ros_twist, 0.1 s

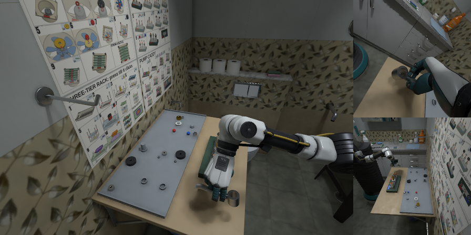R 463 -276 111, 1 -1 -100, 39 92 -1, 13, tips 16 33 124, 24 61 125, 6 61 125, -10 43 56, -22 42 51. Base. Camera 558 81 638, 9 -83 -55, -100 -8 -3

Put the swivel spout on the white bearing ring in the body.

twist: {linear: {x: -0.033, y: -0.150, z: 0.108}, angular: {x: -0.04, y: -0.07, z: -1.60}}
gripper: {position: 0.000}
thumb: {thumb_x: 0.000, thumb_y: 0.000, thumb_z: 0.000}
index: {index_x: 0.000, index_y: 0.000, index_z: 0.000}
middle: {middle_x: 0.000, middle_y: 0.000, middle_z: 0.000}
ring: {ring_x: 0.000, ring_y: 0.000, ring_z: 0.000}
little: {little_x: 0.000, little_y: 0.000, little_z: 0.000}
cmd_vel: {linear: {x: 0.000, y: 0.000}, angular: {z: 0.00}}
